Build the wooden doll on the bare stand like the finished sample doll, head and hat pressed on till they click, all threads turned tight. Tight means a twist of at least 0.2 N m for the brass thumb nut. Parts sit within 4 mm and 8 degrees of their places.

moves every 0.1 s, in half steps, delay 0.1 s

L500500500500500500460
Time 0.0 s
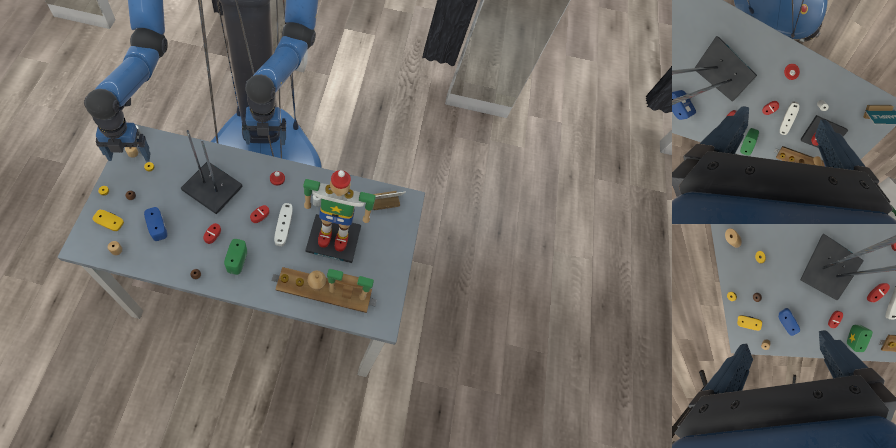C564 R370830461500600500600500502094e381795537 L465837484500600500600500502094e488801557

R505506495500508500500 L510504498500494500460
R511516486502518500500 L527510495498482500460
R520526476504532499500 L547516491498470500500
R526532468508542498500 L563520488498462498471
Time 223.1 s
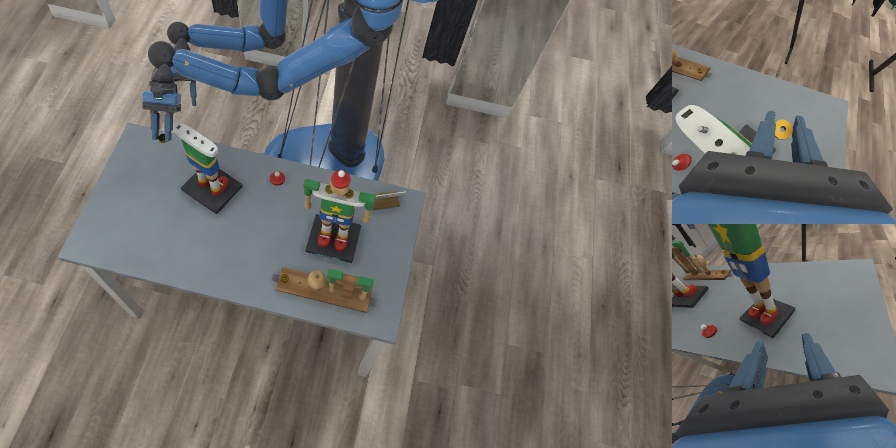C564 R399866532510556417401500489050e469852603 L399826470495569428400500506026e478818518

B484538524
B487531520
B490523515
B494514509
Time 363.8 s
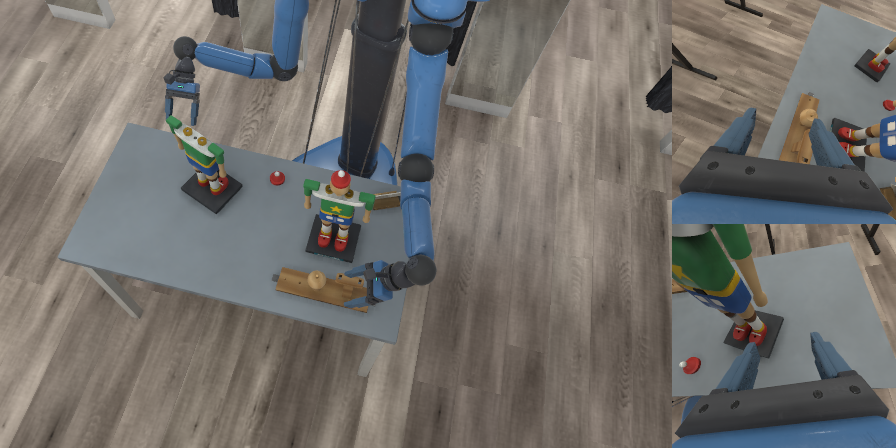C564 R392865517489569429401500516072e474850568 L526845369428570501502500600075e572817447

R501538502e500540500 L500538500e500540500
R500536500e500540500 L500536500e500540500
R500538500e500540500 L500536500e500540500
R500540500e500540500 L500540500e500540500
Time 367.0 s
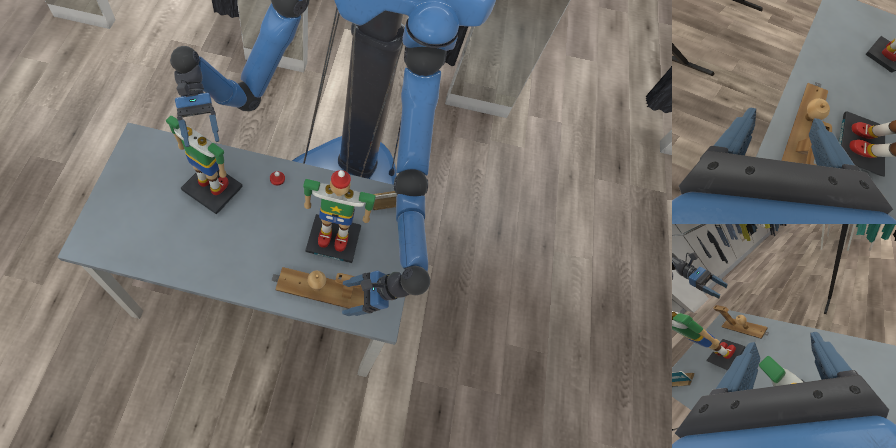C564 R425818464522553418404500474072e444854541 L526861369428570501502500600075e572833447

R579538417511484504500
R578540419511486504500
R579544420511486504500
R579546420511486504500
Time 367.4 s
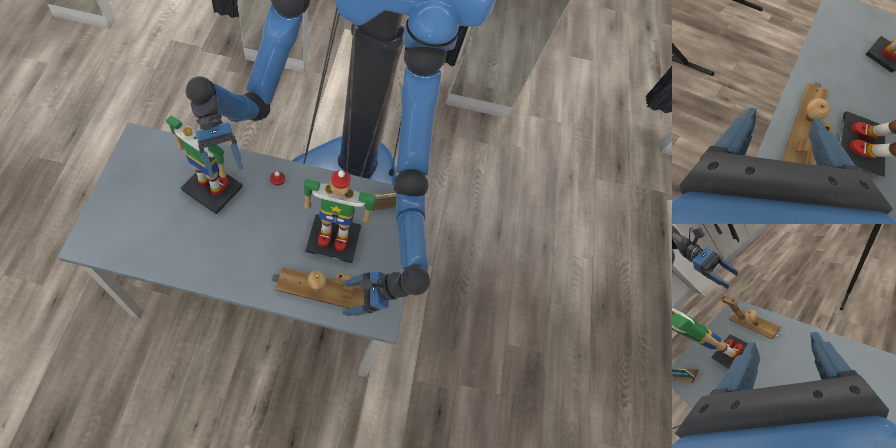C564 R443826445530560426407500462072e452853530 L526861369428570501502500600075e572833447

R579550423510486505500
R579552426508486506500
R580554427507486505500
R580556427505486503500
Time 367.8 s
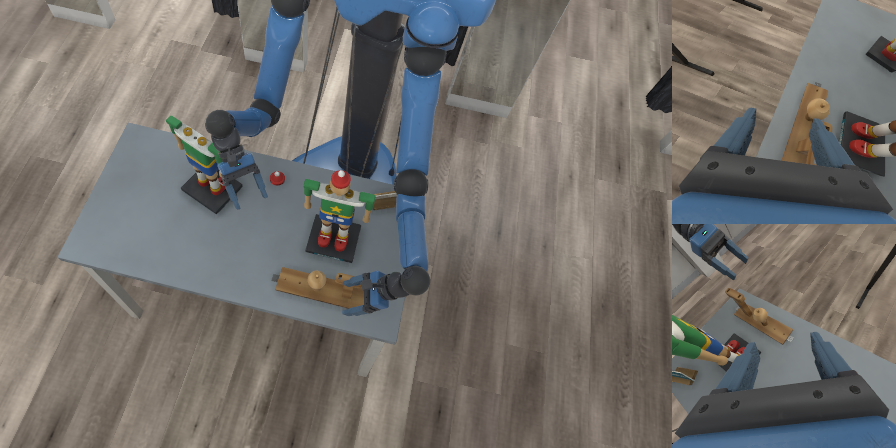C564 R463839426537567436413500451072e463851521 L526861369428570501502500600075e572833447

R580558430503488503500
R579560433503488503500
R579562436501488502500
R581564437501488502500
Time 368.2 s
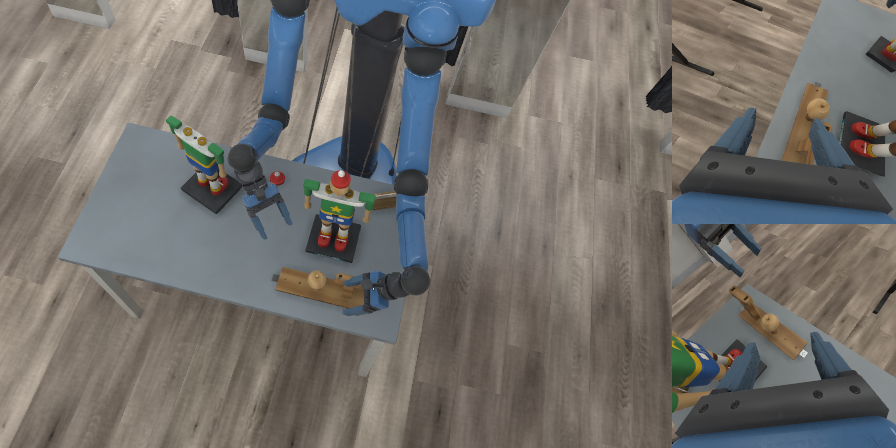C564 R481851411542569441418500442072e470848514 L526861369428570501502500600075e572833447

R581564437501490502500
R580564440500492500500
R575562447499492498500
R566560454497494500500
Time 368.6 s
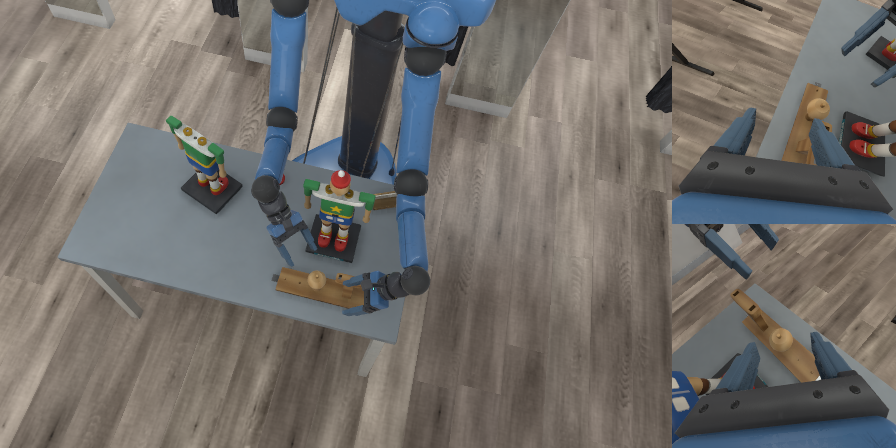C564 R497864399546570445422501437072e476844509 L526861369428570501502500600075e572833447

R550556466498496501500
R533550477
R515542487
R503534497
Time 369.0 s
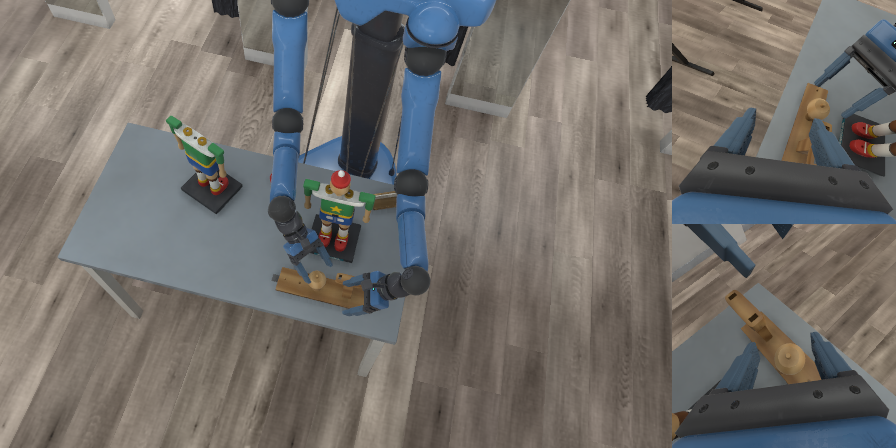C564 R508876392547570446424500435072e481839504 L526861369428570501502500600075e572833447

R498518501
hold
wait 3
R500500500
hold
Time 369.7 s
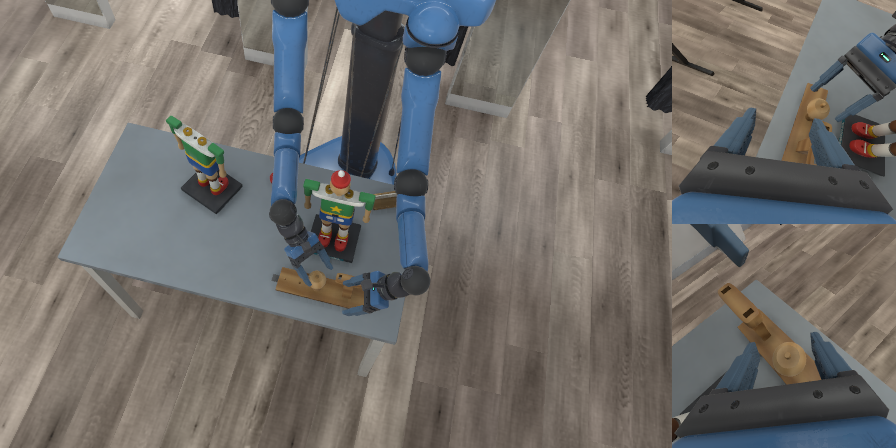C564 R508878392547570446424500435072e481840504 L526861369428570501502500600075e572833447

hold
R500516500
R499534498499498498500
R497542500
R497544500
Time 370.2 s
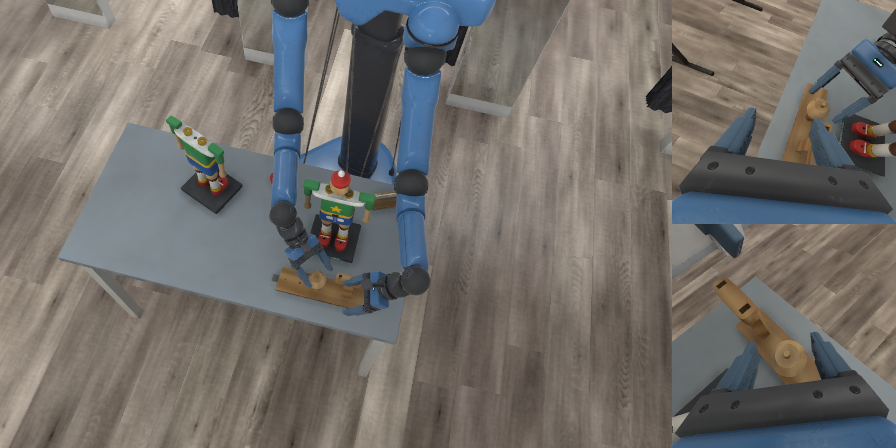C564 R508883392548569446425500434072e481839503 L526861369428570501502500600075e572833447

R500542500
R500532500
R501522502
R500516500
